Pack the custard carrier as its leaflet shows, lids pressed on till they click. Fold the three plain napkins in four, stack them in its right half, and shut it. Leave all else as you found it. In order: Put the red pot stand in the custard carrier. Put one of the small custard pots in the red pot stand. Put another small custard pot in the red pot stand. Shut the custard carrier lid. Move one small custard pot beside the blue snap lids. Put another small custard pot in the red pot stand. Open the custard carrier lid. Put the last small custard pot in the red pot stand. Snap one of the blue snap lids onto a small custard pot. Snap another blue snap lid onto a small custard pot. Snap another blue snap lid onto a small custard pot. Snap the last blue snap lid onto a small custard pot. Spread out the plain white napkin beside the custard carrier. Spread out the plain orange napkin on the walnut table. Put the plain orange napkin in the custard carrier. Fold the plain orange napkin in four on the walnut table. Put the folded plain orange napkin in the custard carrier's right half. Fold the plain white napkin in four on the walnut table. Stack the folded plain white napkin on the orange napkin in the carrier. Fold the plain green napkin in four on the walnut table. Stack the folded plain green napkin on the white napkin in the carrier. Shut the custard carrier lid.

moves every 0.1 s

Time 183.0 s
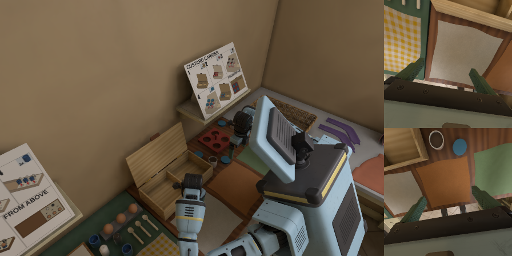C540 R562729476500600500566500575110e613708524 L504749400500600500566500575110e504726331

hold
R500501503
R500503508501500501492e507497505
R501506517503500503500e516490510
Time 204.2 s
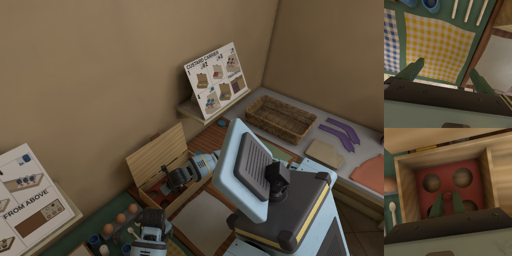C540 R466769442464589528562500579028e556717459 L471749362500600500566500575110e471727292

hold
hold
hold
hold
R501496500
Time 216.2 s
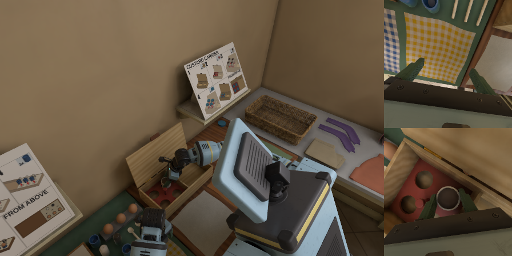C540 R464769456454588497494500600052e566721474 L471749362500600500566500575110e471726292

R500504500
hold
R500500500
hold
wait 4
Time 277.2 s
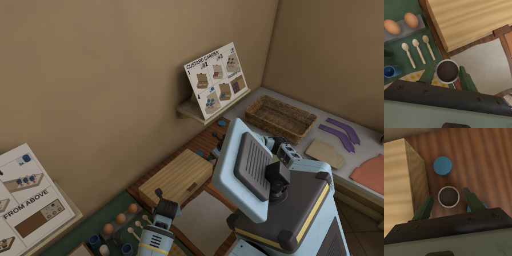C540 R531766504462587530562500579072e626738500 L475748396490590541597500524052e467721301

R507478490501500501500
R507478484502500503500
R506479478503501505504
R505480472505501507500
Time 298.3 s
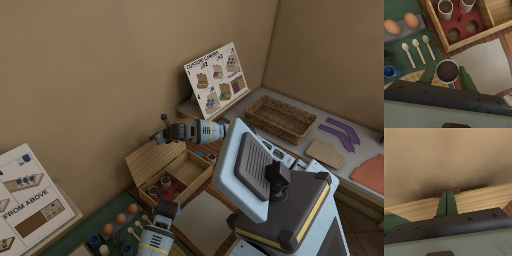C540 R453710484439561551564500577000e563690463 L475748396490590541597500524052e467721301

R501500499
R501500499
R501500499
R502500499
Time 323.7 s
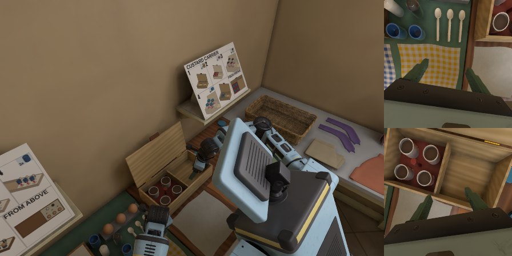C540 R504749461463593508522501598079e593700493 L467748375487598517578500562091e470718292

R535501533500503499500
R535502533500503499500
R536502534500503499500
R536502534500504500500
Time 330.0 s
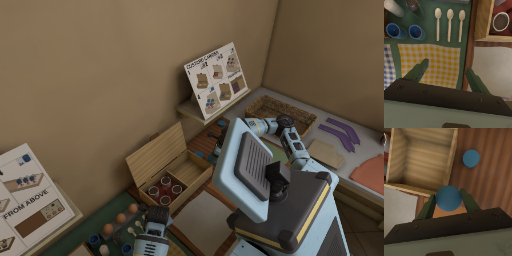C540 R527754486464593510526500596059e622704502 L467748375487598517578500562091e470718292

R469498474500497501500
R470498475500496500500
R471499475500496500500
R473500476500497501500
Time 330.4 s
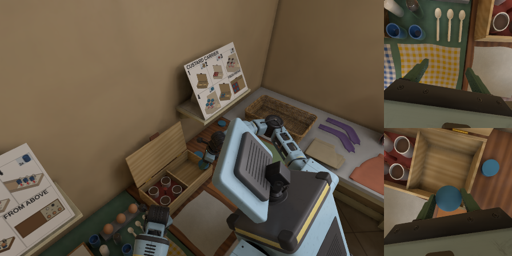C540 R516753476464593508522500598059e607703499 L467748375487598517578500562091e470718292

R474501477500498501500
R474501477500498500500
R474501477500497500500
R474501477500497500500e471498485
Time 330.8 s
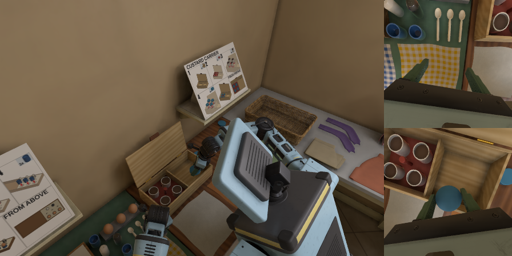C540 R503753464463593507518500598059e593703494 L467748375487598517578500562091e470718292

R474501477500497500500e472497484
R474500477500497501500
R475501477500498501500
R476502479500498500500
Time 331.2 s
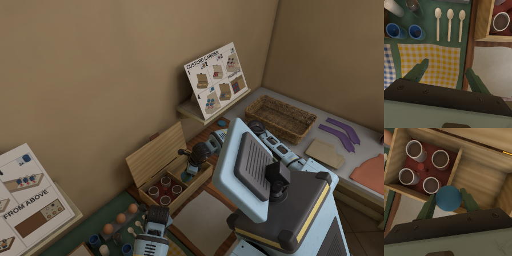C540 R491754454462593505514500599059e581703487 L467749375487598517578500562091e470718292

R478503481500498500500
R482503483
R485503486
R488504489500499500500
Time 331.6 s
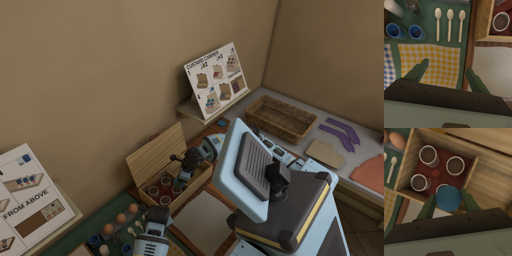C540 R483755446463593504512500599059e572704480 L467748375487598517578500562091e470718292

R492504492
R495503496
R497501498
hold
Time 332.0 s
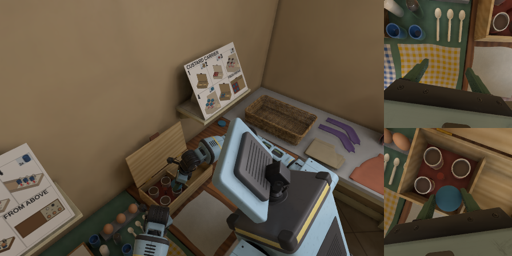C540 R480756444463593504511500599059e570705477 L467748375487598517578500562091e470718292

R500500499
hold
hold
R500501500
R499503500
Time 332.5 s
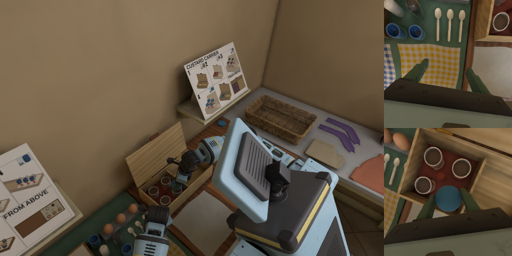C540 R480757443463593504511500599059e570705477 L467748375487598517578500562091e470718292

R499506500
R500508500
R500509500
R499509500
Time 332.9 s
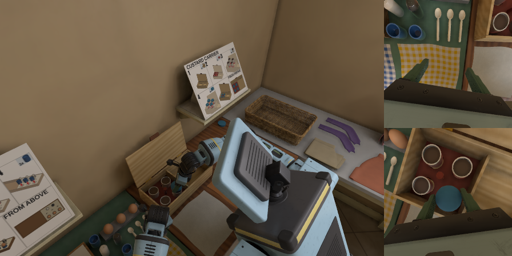C540 R480760444463593504511500599059e569707477 L467748375487598517578500562091e470718292

R499507500
R500504500
R500502500
hold
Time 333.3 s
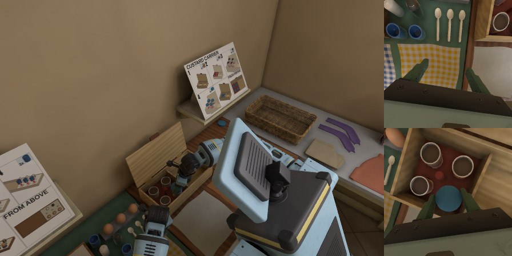C540 R480762444463593504511500599059e569708477 L467748375487598517578500562091e470718292

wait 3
R500501500
R500502500
R500503500
hold
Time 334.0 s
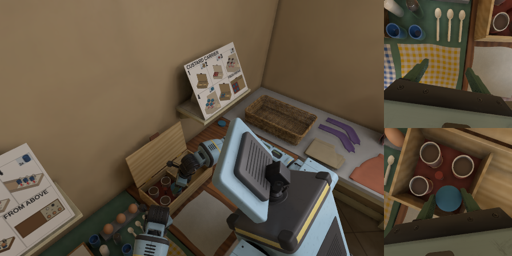C540 R480763444463593504511500599059e569708477 L467748375487598517578500562091e470718292

R500502499
R500503499
R500503500
R500503500
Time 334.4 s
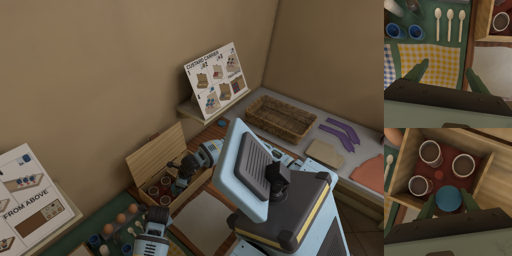C540 R480764443463593504511500599059e569709477 L467749375487598517578500562091e470718292

R501503500
R501503500
R500502500
R500503500
R500504500
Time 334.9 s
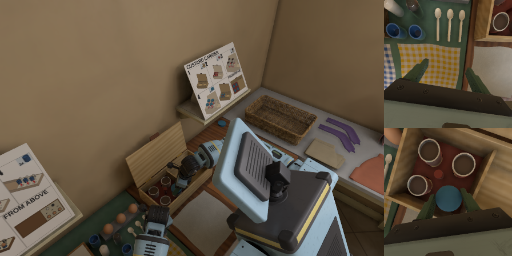C540 R480765443463593504511500599059e569709477 L467748375487598517578500562091e470718292

R500500500
hold
hold
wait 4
R499503501
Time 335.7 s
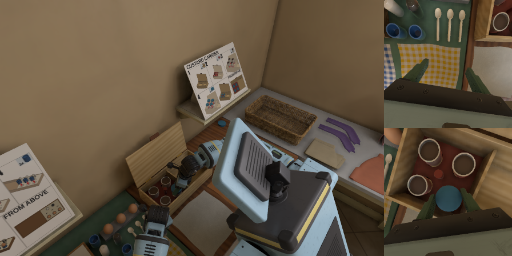C540 R480765443463593504511500599059e569709477 L467748375487598517578500562091e470718292

R499506501
R500509500
R500511500
R500511500
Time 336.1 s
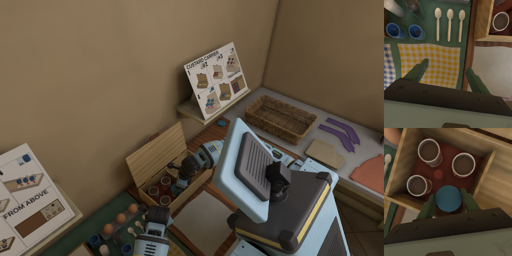C540 R480765443462592505511499599059e569709477 L467748374487598517578500562091e470718292

R500512500
R500512499499500499500
R500510499
R500508500
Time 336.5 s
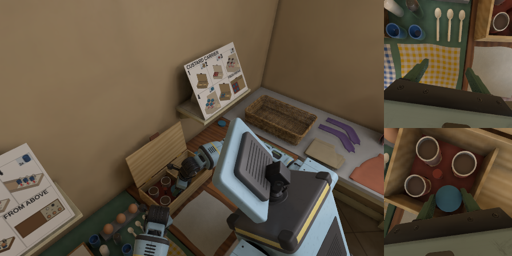C540 R480767443462592505511500599059e569710477 L467748375487598517578500562091e470718292

R500510500
R500511500
R500511500
R500512500
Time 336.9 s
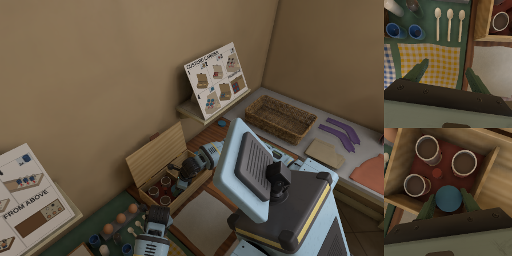C540 R480768443461592505511500599059e569711477 L467748375487598517578500562091e470718292

R499513500
R499513500
R500513500
hold
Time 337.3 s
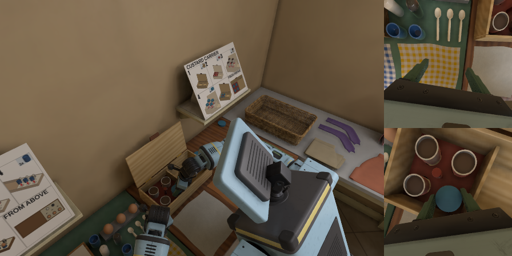C540 R480768443461592505512500599059e569711478 L467748374487598517578500562091e470718292

hold
R499505500500500499500
R500508500
hold
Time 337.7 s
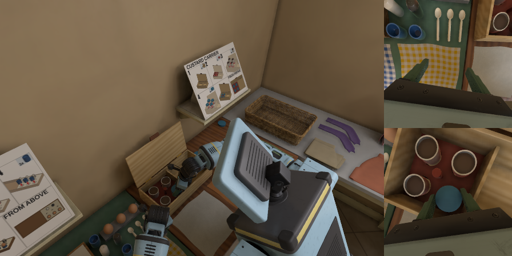C540 R480768443461592504512500599059e569711478 L467748375487598517578500562091e470718292

R501507500
hold
R501507500501500498514
R501507500501500498507
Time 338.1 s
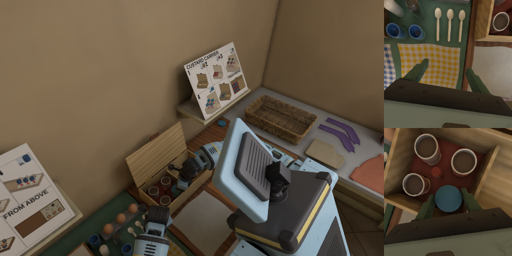C540 R480769443462592505512499599070e570711478 L467748375487598517578500562091e470718292

hold
hold
hold
R500499500
hold
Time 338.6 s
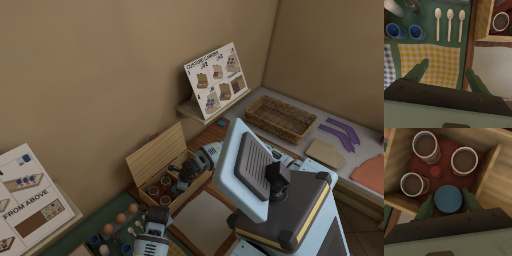C540 R480769444463593505512499599066e569711477 L467748375487598517578500562091e470718292

hold
hold
R500498500
R500494500
R500490500
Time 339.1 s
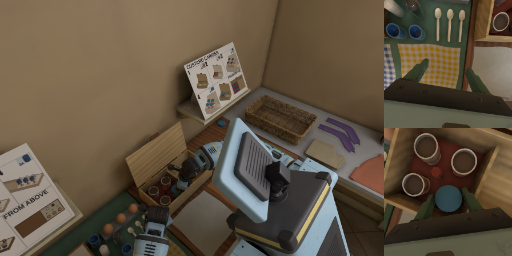C540 R480768444463593505512499599066e569711477 L467748375487598517578500562091e470718292

R500486500
R500482500
R500479501
R503479504
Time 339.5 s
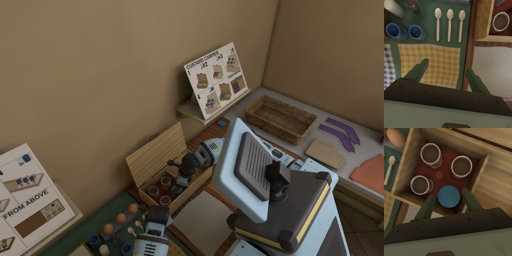C540 R480759444462593505512499599066e570707477 L467748375487598517578500562091e470718292

R507480508500500501506
R514483514500501502500
R521484521500501503506
R528487527500501503500
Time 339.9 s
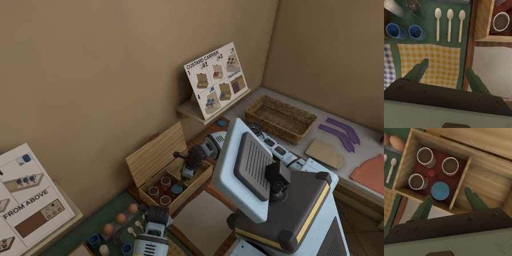C540 R488752451459591506513499599078e577703484 L467749375487598517578500562091e470718292

R532490532500502503500
R532493535500502503500
R531496537500502503500
R530499538500502502500
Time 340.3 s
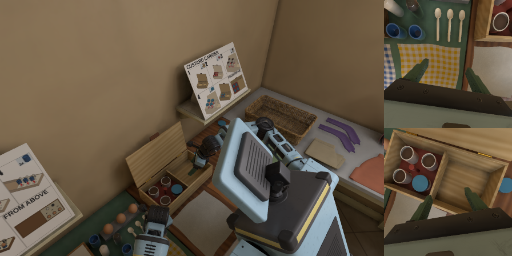C540 R500749465455589507515500599078e595703495 L467748375487598517578500562091e470718292

R529501539500503502500e541503517
R529501539500503502500e540503513
R529501540501502502500e541504511
R529502540501502502500e541504509
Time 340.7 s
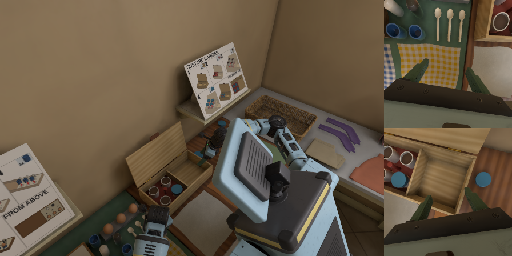C540 R515749485452587510519500598078e613705501 L467749375487598517578500562091e470718292

R529501540500503502500
R528501539500503502500
R527503538501503502500
R520507535501502502500
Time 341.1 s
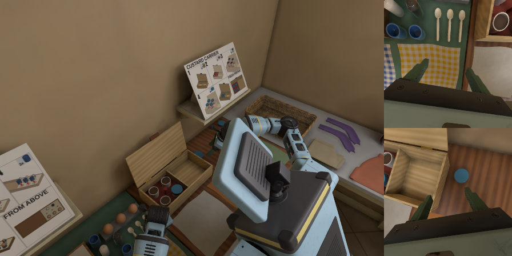C540 R527750502449585512523500597078e630708503 L467748375487598517578500562091e470718292

R511511532500502502500
R501516528500503501500
R493520524501502501500
R487522519501502501500
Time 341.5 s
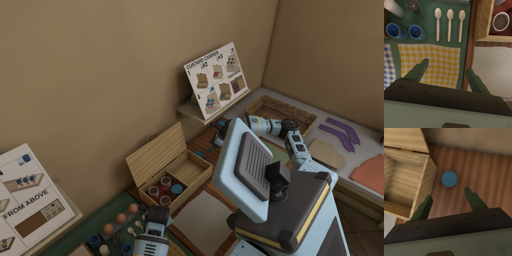C540 R526758514448584514526500596078e633712503 L467748375487598517578500562091e470718292

R484523515
R482521511e482505500
R482519508500501501500
R483516505
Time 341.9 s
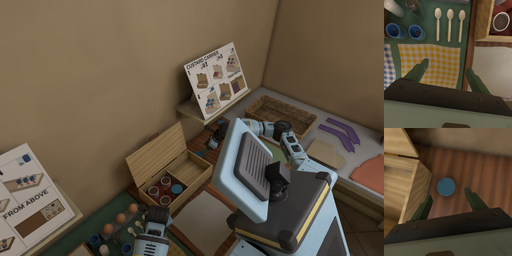C540 R518767519448584515528501596078e625715503 L467749375487598517578500562091e470718292

R486514502
R489510501
R493506501
hold
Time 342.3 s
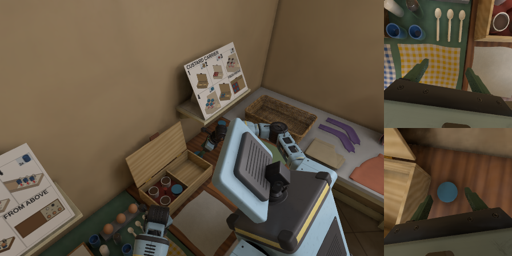C540 R514771519448584515528500596078e620717503 L467748375487598517578500562091e470718292

hold
R500500500
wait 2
R498502500500499500500
R496506500500498500497
R494510500501498500500
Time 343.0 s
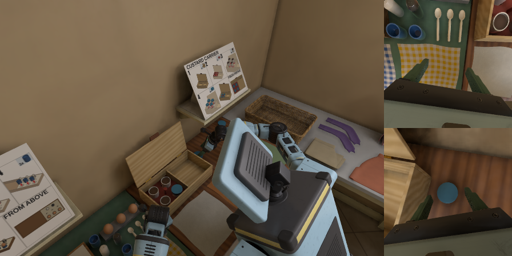C540 R513772519447584514527500596075e619718503 L467748375487598517578500562091e470718292

R492512500501497500500
R493513500
R494512500500498500500
R496510500
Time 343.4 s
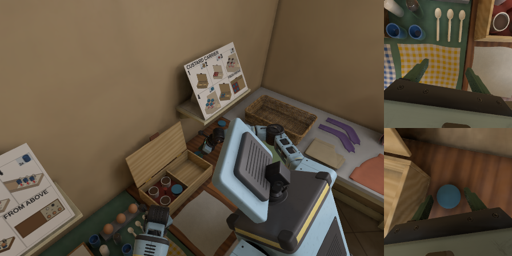C540 R510778519447584513523500597075e616721502 L467749375487598517578500562091e470718292

R498508500
R499505500
R499503501
hold
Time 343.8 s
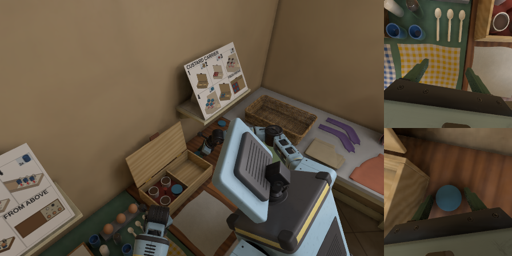C540 R509780519447584513523500597075e615722502 L467748375487598517578500562091e470718292

hold
hold
R500500499500500500460
R500500500500500500460
R500500500500500500460
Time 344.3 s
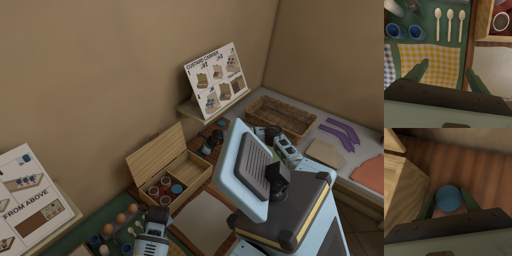C540 R509780519447584513523500597059e615722502 L467748375487598517578500562091e470718292

R500500500500500500490
R500500500500500500490
R500500500500500500490
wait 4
R501498500
R502495500
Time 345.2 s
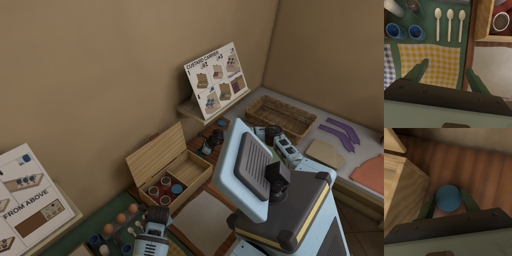C540 R509780519447584513523500597058e615722502 L467749375487598517578500562091e470718292

R504491500
R506489500
R508485498
R511482497
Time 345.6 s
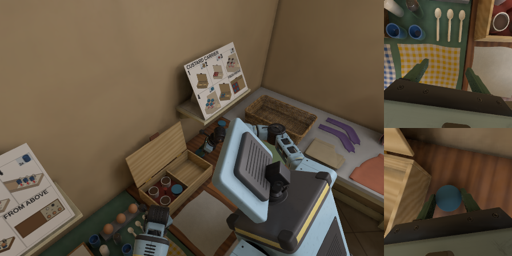C540 R512774519447584513523500597058e618720502 L467749375487598517578500562091e470718292

R515479495
R519479492
R521479489
R522478487e523487501
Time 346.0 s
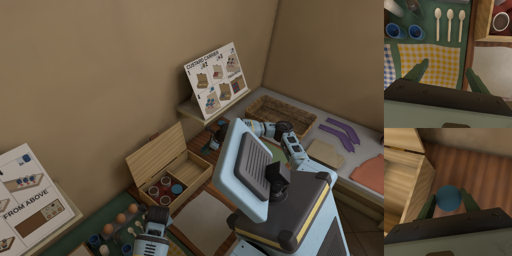C540 R520766516447584513523499597058e627716503 L467748375487598517578500562091e470718292

R520478483
R517479480499500499500
R511480477499499499500
R505483473
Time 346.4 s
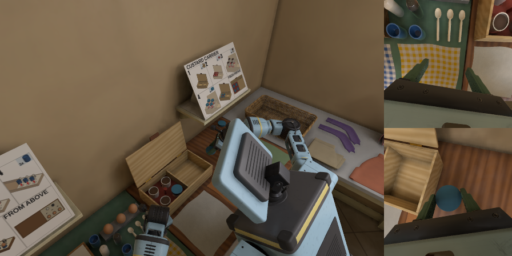C540 R528755505447584512522500598058e634711503 L467748375487598517578500562091e470718292

R496486471500498500500
R487489469500497500500
R479493468500496500500
R474497468500496500500e471495499
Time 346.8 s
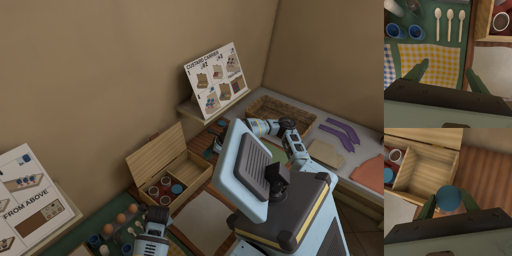C540 R523751493447584510518500598058e628709503 L467748375487598517578500562091e470718292

R470499470500496500500e465494497
R467500470500495500500e462495495
R466501469500495500500
R467500470500496501500
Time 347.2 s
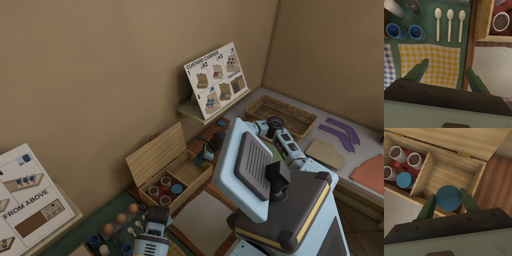C540 R507751478447584506511500599058e612707501 L467749375487598517578500562091e470717292

R467500471500496501500
R467500473500496501500
R467501476500496500500
R468502479500496500500
